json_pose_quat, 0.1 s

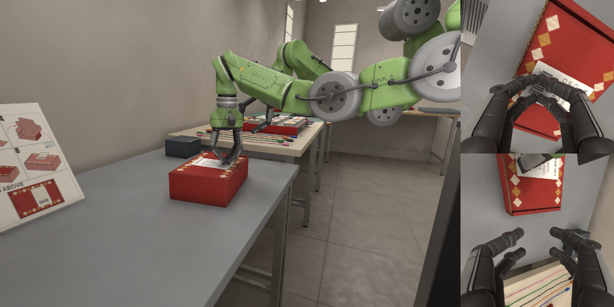R 504 -175 178, 50 -2 -86, 86 -3 50, 39, tips 19 -28 146, 18 28 147, -18 28 146, -18 -28 147. L 542 -28 94, 1 0 -100, 91 41 1, 0, tips 19 7 146, 18 -6 146, -18 -6 147, -18 6 147. Base. Camera 346 674 300, 24 -94 -25, -97 -26 2
{"right": {"position": [0.504, -0.175, 0.178], "rotation": [0.187, 0.693, 0.672, 0.181], "gripper": 0.039, "thumb": [0.019, -0.028, 0.146], "index": [0.018, 0.028, 0.147], "middle": [-0.018, 0.028, 0.146], "ring": [-0.018, -0.028, 0.147]}, "left": {"position": [0.542, -0.028, 0.094], "rotation": [0.003, 0.545, 0.838, 0.003], "gripper": 0.000, "thumb": [0.019, 0.007, 0.146], "index": [0.018, -0.006, 0.146], "middle": [-0.018, -0.006, 0.147], "ring": [-0.018, 0.006, 0.147]}, "base": [0.000, 0.000, 0.000]}

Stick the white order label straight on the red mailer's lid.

{"right": {"position": [0.505, -0.176, 0.177], "rotation": [0.187, 0.694, 0.672, 0.181], "thumb": [0.019, -0.027, 0.146], "index": [0.018, 0.027, 0.147]}, "left": {"position": [0.541, -0.029, 0.083], "rotation": [0.000, 0.545, 0.838, 0.001], "thumb": [0.019, 0.004, 0.145], "index": [0.018, -0.003, 0.145], "middle": [-0.018, -0.002, 0.145], "ring": [-0.018, 0.002, 0.145]}}
